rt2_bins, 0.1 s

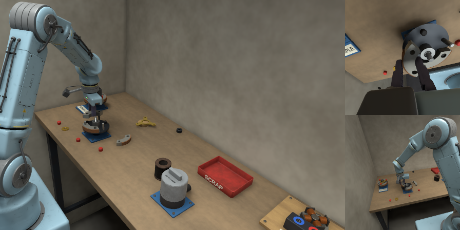R 445 258 92, 0 0 -100, -13 -99 0, 25. Camera -22 -714 633, 62 64 -46, 75 -66 9

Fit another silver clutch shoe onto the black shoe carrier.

0 128 128 123 128 128 128 255
